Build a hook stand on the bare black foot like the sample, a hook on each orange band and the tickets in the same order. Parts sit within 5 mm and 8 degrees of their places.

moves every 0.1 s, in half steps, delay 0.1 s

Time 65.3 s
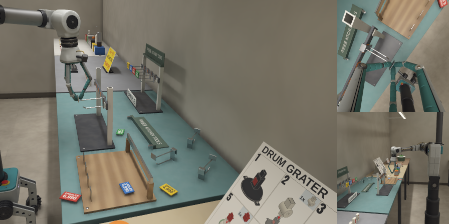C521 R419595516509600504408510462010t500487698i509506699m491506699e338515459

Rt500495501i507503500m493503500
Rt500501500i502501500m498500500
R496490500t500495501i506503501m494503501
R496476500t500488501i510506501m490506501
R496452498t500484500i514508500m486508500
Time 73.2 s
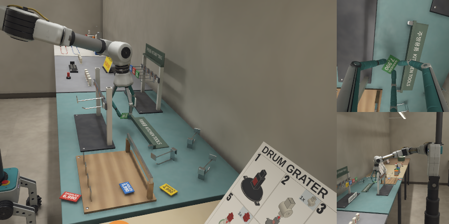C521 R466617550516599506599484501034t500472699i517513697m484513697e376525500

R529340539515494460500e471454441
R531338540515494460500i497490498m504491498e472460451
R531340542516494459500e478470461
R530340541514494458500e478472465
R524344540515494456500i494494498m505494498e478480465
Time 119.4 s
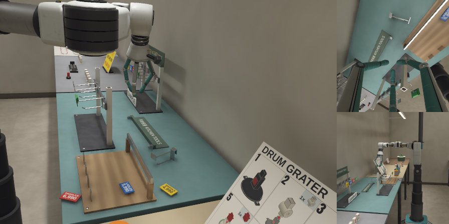C521 R482583502496596527411509455027t500480700i517510699m483510700e463514393

R559604418479484488500
R549624431477482487500
R542634441477482487500e501542507
R532628449479482488500
R525612459482484490500
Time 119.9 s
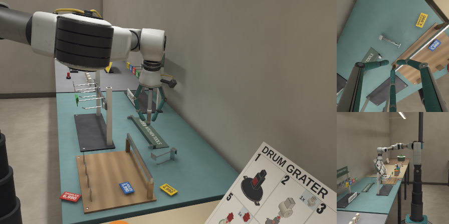C521 R493604486500599514418508444027t500480700i517510699m483510700e462521391

R516582470486488492500
R512554479489494494500
R505528491
hold
R497502501
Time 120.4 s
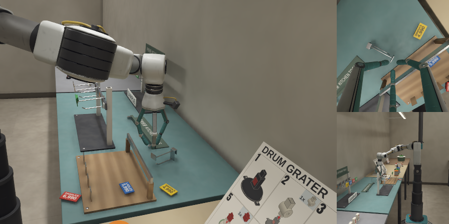C521 R498622479504600504422505437027t500480700i517510699m483510700e462527394

hold
hold
R499506502500498500500
R500516500
R502532501
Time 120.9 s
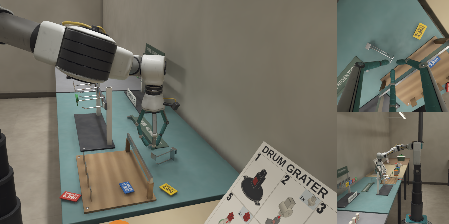C521 R498622479504600504423505437027t500480700i517510699m483510700e462527394

R502544501499498497500
R501546503
R501544503
R499532502
R500522500
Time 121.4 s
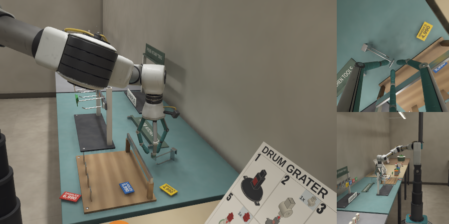C521 R499631479505600503423506436027t500480700i517510699m483510700e462532396

hold
R497504501
hold
Rt500503500i498499500m503498500
Rt500506500i496498500m505497500
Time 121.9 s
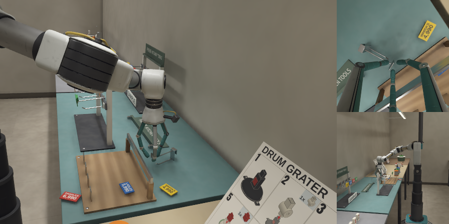C521 R499634479505600503423506436027t500480700i517510699m483510700e462533396

Rm505497500
Rt500506500i496498500m505497500
Rt500506500i496498500m505497500
Rt500506500i496498500m505497500
Rt500506500i496498500m505497500
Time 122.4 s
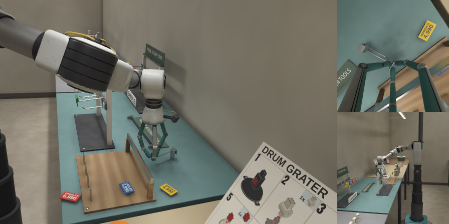C521 R499634479505600504423506436009t500490700i511506699m491505700e462533396

Rt500501500i496498501m505497500
Ri496497500m500499499
Ri495497500
Rt500503499i499499499m503498499
Rt500513495i486491493m517490493
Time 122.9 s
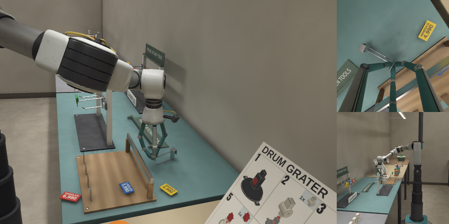C521 R499634479505600504423506436004t500490700i505504700m493504699e462533396

Rt500524490i473484485m529483485
Rt500531485i464479478m536478478
hold
Ri466479479
Rt500528487
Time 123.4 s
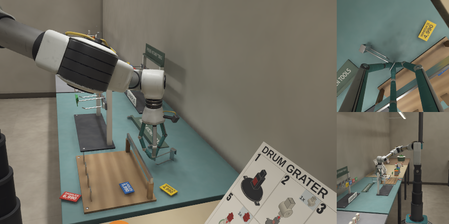C521 R499634479505600503423506436000t500494698i504504699m497504699e462533396

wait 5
R498496504
hold
hold
R497496501
hold
hold
R496488500
R495476502
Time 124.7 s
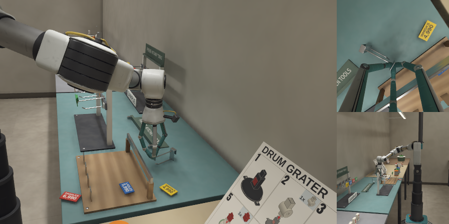C521 R499634479505600503423506436000t500494698i504504699m497504699e462532396

R491456504
R484438512e503468495
R473422524
R463410539500502500500
R449400556499502502500
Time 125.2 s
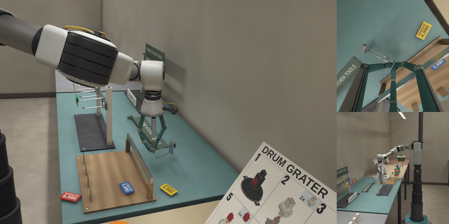C521 R497623481505600504423506436000t500494698i504504699m497504699e463527396

R439388569
R432378579499502502500
R427374583499502502500e519442552
R427372583499502502500
R425372582499502502500
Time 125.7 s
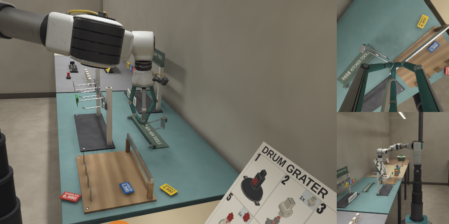C521 R484600496504600503422506437000t500494698i504504699m497504699e467517405

R426372580498502504500
R423376581498502504500
R418386578498504504500
R408398575499508502500
R392420568499510502500e500450575
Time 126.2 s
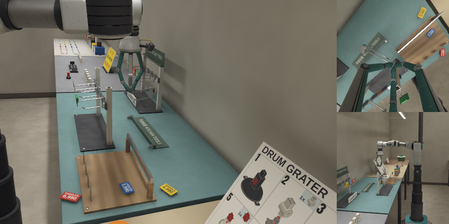C521 R471578511503600502421504438000t500494698i504504699m497504699e469506418

R376440564499514502500e497454576
R361462558498516504500e494462581
R351480555498520504500e492472580
R349500547498520504500e490484586
R352518542498522504500e489492583
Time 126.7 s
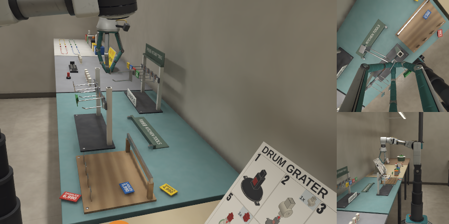C521 R443566524502600501415502448000t500494698i504504699m497504699e467496439

R361544533498520504500
R374564526498520504500
R393578516498516504500
R412576511501514503500
R437562507501510503500
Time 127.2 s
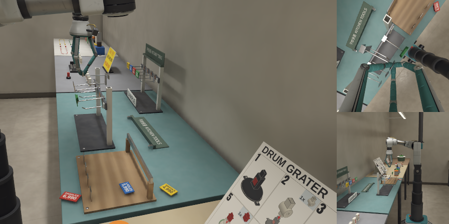C521 R417576530500600499408499460000t500494698i504503699m497504699e465500455

R457542504502508501500
R477524501
R488510500500502500500
hold
hold
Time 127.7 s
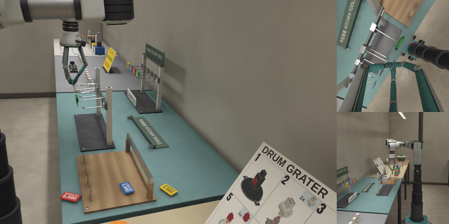C521 R410584531499600499407499464000t500494698i504504699m497504699e464504458

hold
R503500504
R506504506
R511508508501502498500
R515512510
R511516508
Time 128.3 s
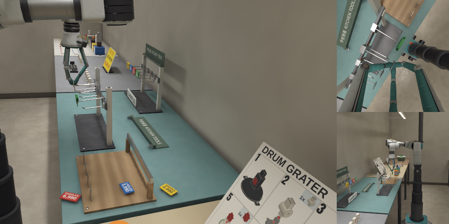C521 R411585531499600499407499464000t500494698i504504699m497504699e464505458

R506522506
R499530502499500497500
R497534501500500496500
R494536499502500492500
R493532501504500489500e497504510
